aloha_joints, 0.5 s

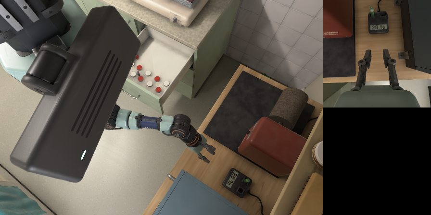R joints -44 -11 112 -17 -65 -154, 334 237 303, 59 21 -78, 34 -94 0, 32. Torso joints 483. Base. Camera 401 47 1337, -34 14 -93, 57 82 -8
[-0.764, -0.199, 1.953, -0.289, -1.135, -2.682, 0.33, 0.483, 0.000, 0.000, 0.000]

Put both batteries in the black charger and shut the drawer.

[-0.876, -0.400, 2.117, -0.354, -1.132, -2.565, 0.33, 0.483, 0.000, 0.000, 0.000]
